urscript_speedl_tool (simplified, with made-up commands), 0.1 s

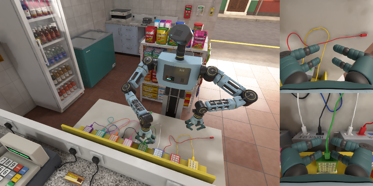R 38 911 624, -1 100 -8, 94 -2 -33, 18, tips 19 -17 109, 19 17 109, -19 17 109, -19 -17 109. L 404 888 723, 0 100 0, 100 0 -1, 27, tips 19 22 109, 19 -22 109, -19 -22 109, -19 22 109. Base. Camera 1013, 0 61 80, 100 0 0

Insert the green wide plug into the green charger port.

right: speedl(in_tool([0.080, -0.021, -0.127, 0.00, 0.00, 0.00]), a=5)
right: rq_move(213)
right: set_thumb([0.000, 0.000, 0.000])
right: set_index([0.000, 0.000, 0.000])
right: set_middle([0.000, 0.000, 0.000])
right: set_ring([0.000, 0.000, 0.000])
left: speedl(in_tool([0.067, -0.073, 0.039, 0.00, 0.00, -1.45]), a=5)
left: rq_move(208)
left: set_thumb([0.000, 0.000, 0.000])
left: set_index([0.000, 0.000, 0.000])
left: set_middle([0.000, 0.000, 0.000])
left: set_ring([0.000, 0.000, 0.000])
set_base([0.000, 0.000, 0.00])
